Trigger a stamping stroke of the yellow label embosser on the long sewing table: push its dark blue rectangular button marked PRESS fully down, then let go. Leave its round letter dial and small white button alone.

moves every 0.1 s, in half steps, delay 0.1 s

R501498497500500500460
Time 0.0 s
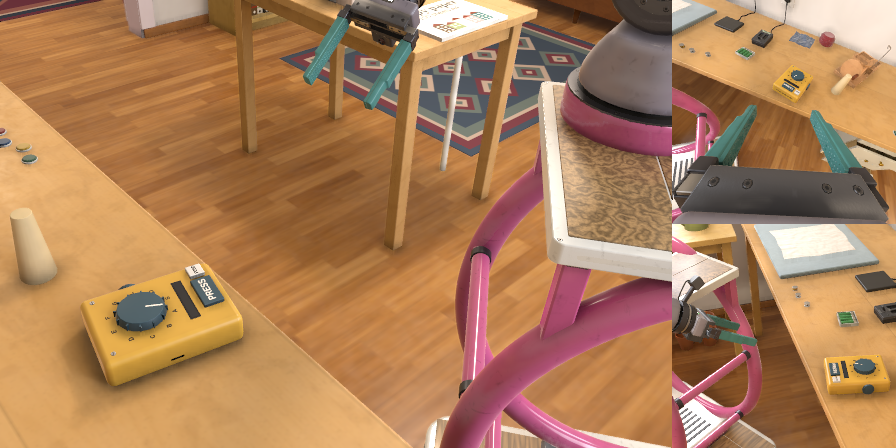C536 R504595449452556433415489552080e545463481

R489500492502504499460
R473504483503508496460
R454510470503514494500
R440516459504518491460
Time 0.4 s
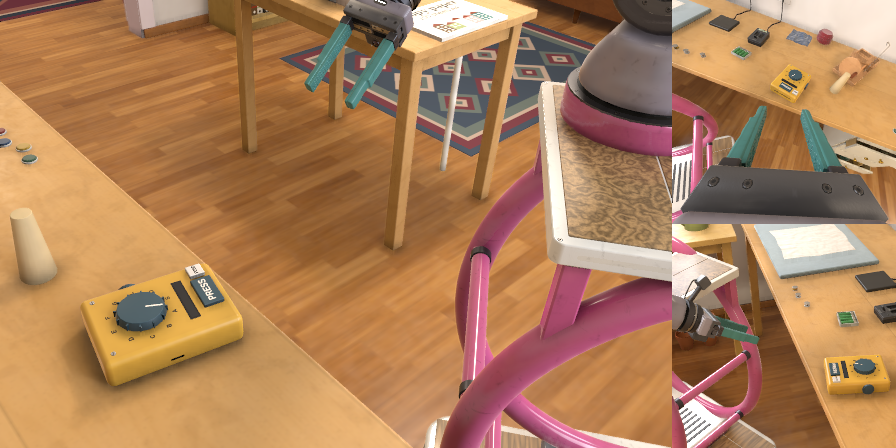C536 R500596447450558435417490555040e544463479

R433522447505522488460
R431528439507524487500
R437534432507526487500
R443538426507526487500
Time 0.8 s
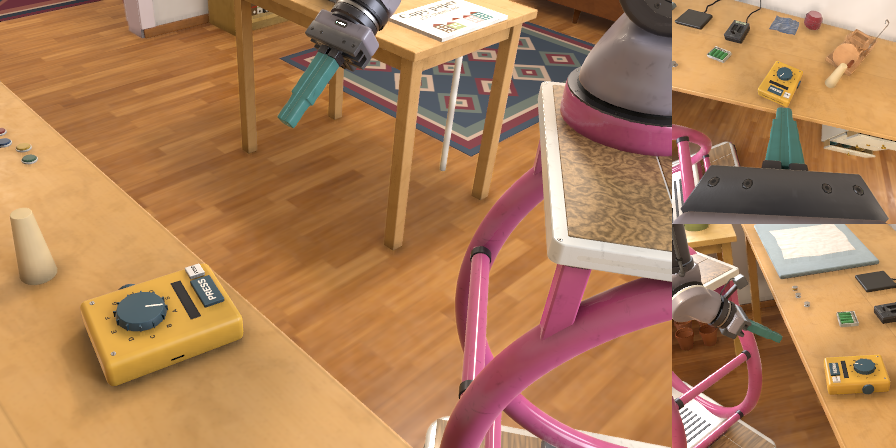C536 R486601437446564445426495567000e536464468

R451542424506526486500
R455544424507526487500
R460550424507528487500
R465556426507528487500
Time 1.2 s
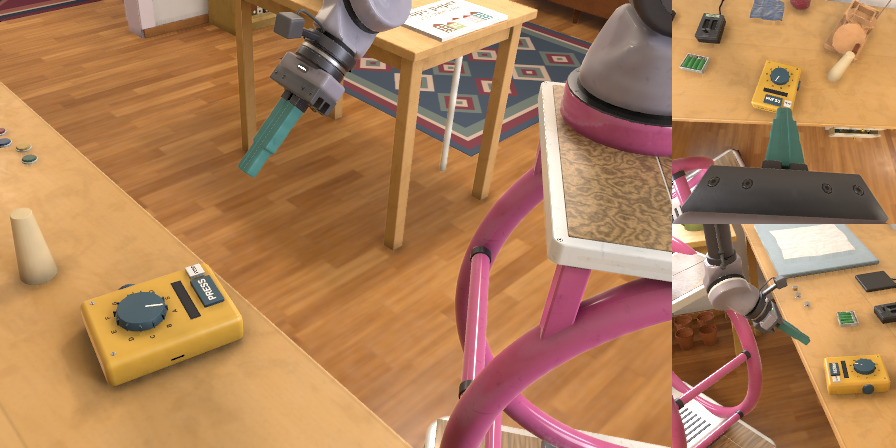C536 R477609423444571456437498577000e525468451

R470560435507526487500
R475560445507522487500
R482556462506520490500
R486548478503516494500e479538430
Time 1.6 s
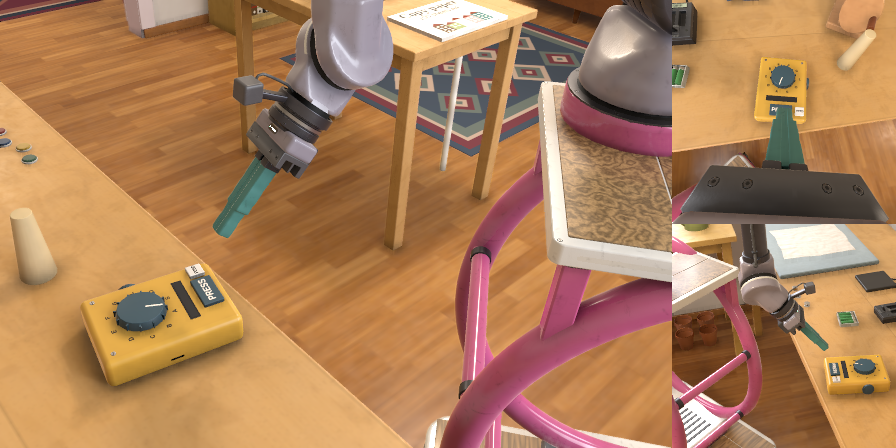C536 R469623408445578470453500588000e517476430

R490530490503510496500e488528448
R495512496
hold
hold
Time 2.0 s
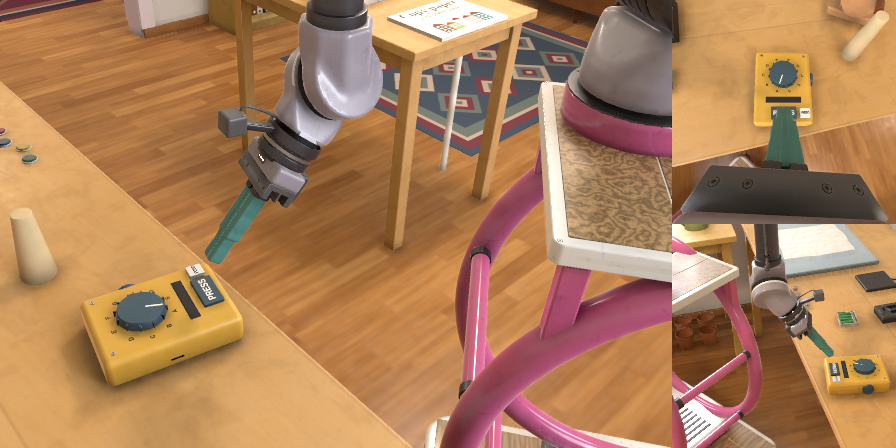C536 R468629406446580475458500591000e514481420

hold
hold
R502496499
R503494501
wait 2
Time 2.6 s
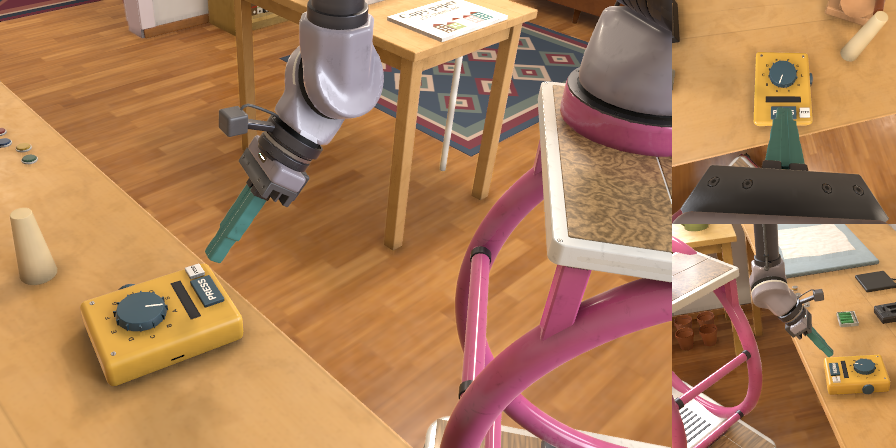C536 R468628406445580475458500591000e514481420

hold
R495508496e495510482
R489518492e492522468
R485528490e486530469
R486528494
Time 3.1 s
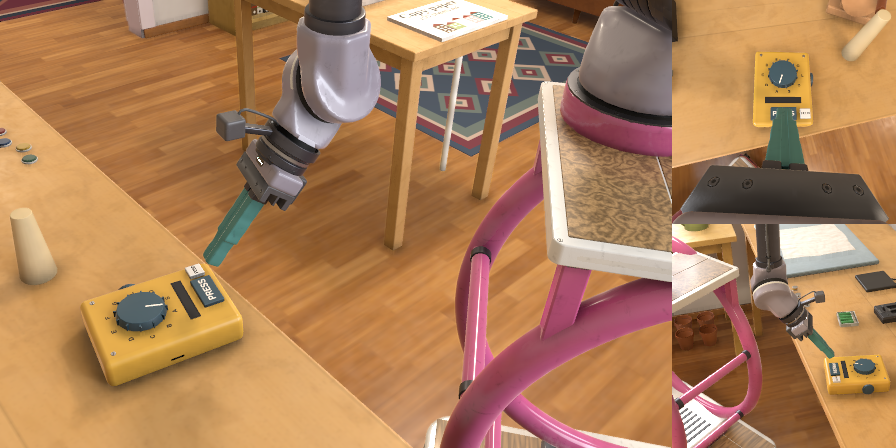C536 R467631406446580475458500591000e514483417

R491530496
R495528496
R499526498
R502524499
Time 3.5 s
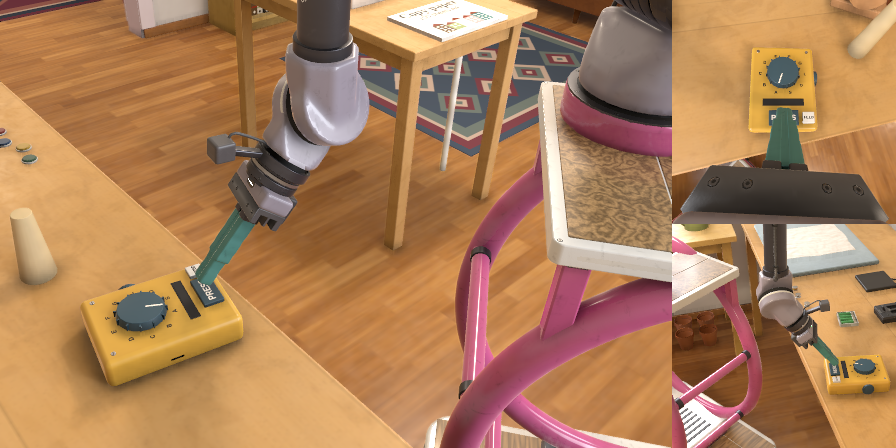C536 R464637405446580475458500591000e510490414

R502522499
R502518499
R502514499
hold
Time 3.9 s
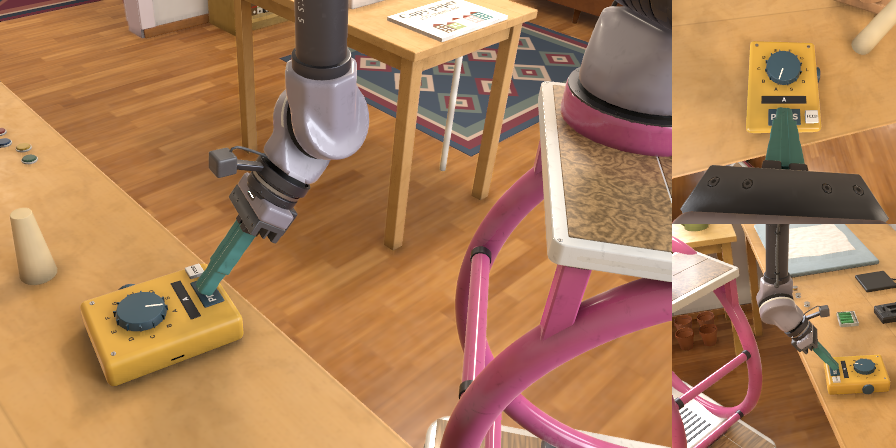C536 R464640405445580475458500591000e508493413

hold
R502492499
R503466501501500497540
R509434504502500499540
R520418508500500500540
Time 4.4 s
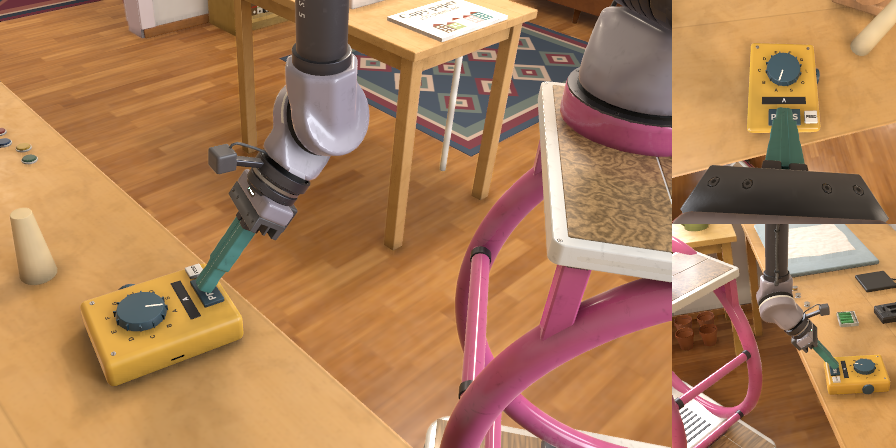C536 R464639405445580475458500591000e509491414

R531418511500500500540
R533428514500500500540
R530444514500500500540
R524462510500500500534
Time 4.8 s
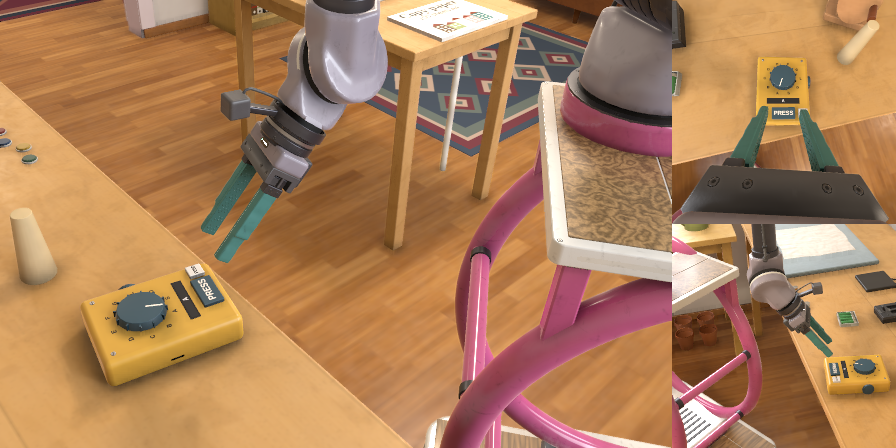C536 R469622407445580475458500591046e520476418

R514480506e516480517
R505490502
hold
hold
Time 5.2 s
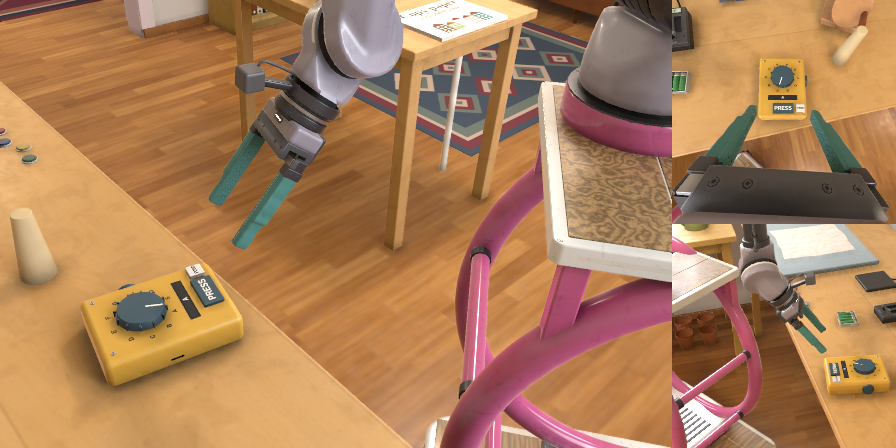C536 R472617409445580475458500591080e524471421

hold
hold
hold
R501500497
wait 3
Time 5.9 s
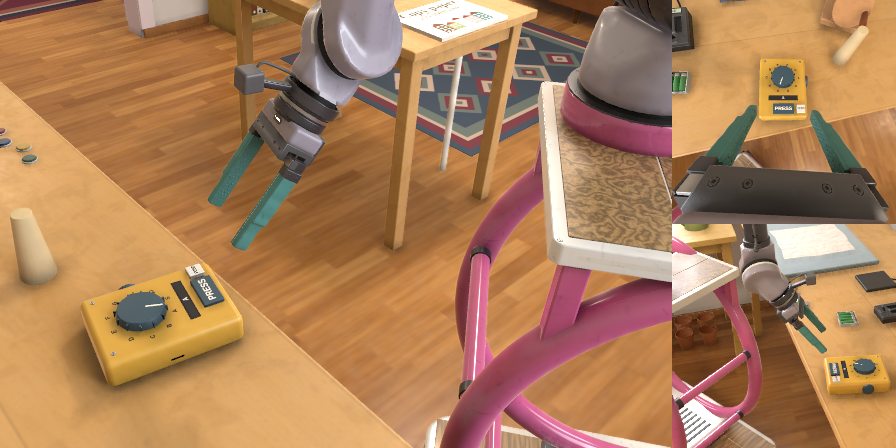C536 R472618408445580475458500591080e524471421

hold
hold
hold
hold
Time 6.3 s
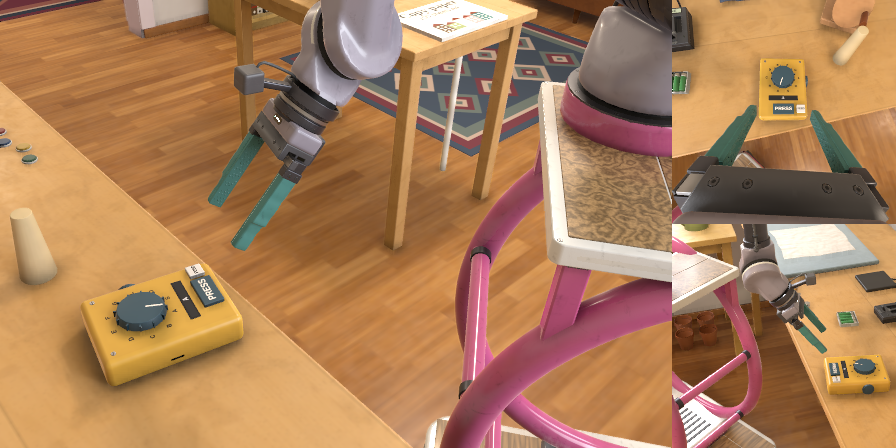C536 R472618408445580475458500591080e524471420

hold
hold
hold
hold
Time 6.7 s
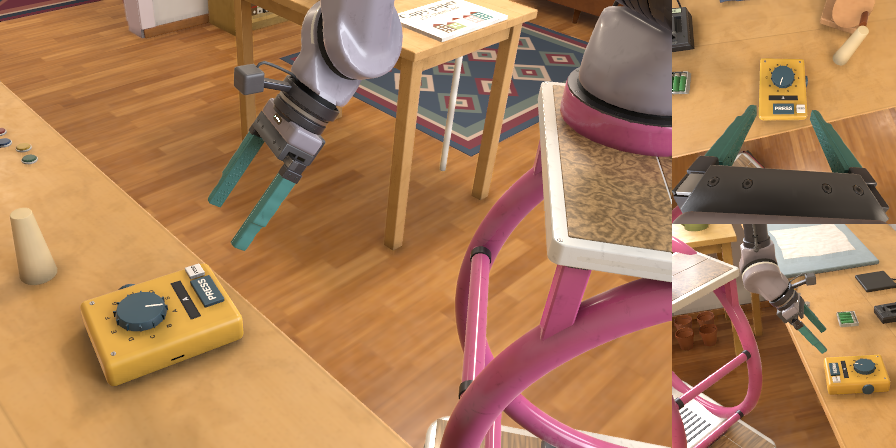C536 R472618408445580475458500591080e524471420

done
